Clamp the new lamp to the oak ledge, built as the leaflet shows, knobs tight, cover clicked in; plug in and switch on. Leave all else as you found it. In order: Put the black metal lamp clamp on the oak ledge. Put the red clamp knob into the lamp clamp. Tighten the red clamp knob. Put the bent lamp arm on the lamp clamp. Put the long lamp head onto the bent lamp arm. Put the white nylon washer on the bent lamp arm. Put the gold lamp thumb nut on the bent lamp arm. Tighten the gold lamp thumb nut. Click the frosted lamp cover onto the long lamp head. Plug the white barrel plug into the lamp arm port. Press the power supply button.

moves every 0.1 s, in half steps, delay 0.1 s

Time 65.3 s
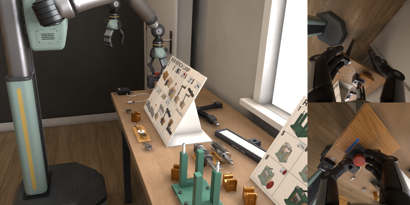C521 R502606663500600499591500458031t500476645i523522647m500524647r477522646e463494608 L436573717500600500571500570075t500548645i523455647m500455647r477455647e383483764

R498500498502498500500t500503499i500499500m500498500r500499500
Rt500507497i500498499m500495499r500498499
R499498496t500511496i500496498m500492498r500496499
R498498498500520500500t500518493i500492497m500488496r500492497
R498500500500562500500t500526488i500488496m500483494r500488496e514534490
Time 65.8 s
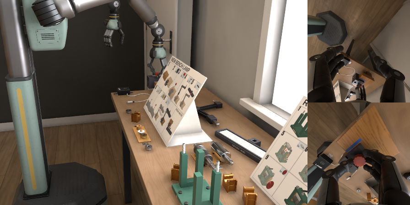C521 R502606663500600500593500463027t500479645i523518646m500524647r477518646e463493608 L436573717500600500571500570075t500548645i523455647m500455647r477455647e383483764

R500500500500594500500m500481493e521554483
R502500498500602500500t500525488i500492497m500477493r500492497
R502500498500604500500t500523489m500475493
R502500498500604500500i500497499m500474492r500497499
R503502496500606500500
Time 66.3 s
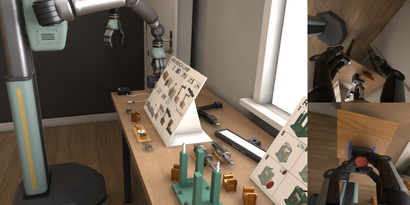C521 R502607664500600500540500408025t500484643i523505641m500526647r477505641e466503604 L436573717500600500571500570075t500548645i523455647m500455647r477455647e383483764

R503502496500606500500
R501502496500604500500
R501502494500604500500
R499500494502604500500e503516496
R499502494502606500500
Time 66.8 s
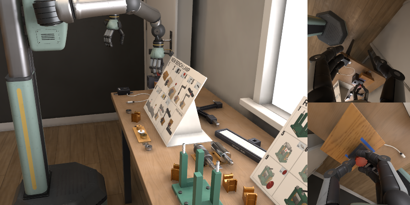C521 R503607664500600500445500416025t500484643i523504641m500527647r477504641e468510603 L436573717500600500571500570075t500548645i523455647m500455647r477455647e383483764

R497502493500604500500e500504502
R497502493500604500500m500472491r500499500e500498502
R495502495500604500500e500500502
R495502495500604500500e500506502
R494502497500594500500e500502502
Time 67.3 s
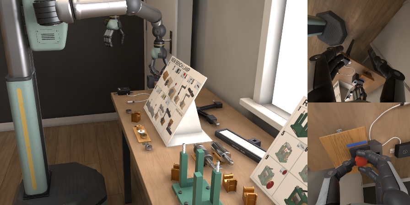C521 R504607662500600500400500500025t500484643i523503641m500527647r477503641e468511602 L436573717500600500571500570075t500548645i523455647m500455647r477455647e383483764

R494502499500576498500
R494502499500560498500e500500502
R494502499500556500500
R494502501500556500500
R494502501500554498500e500504502
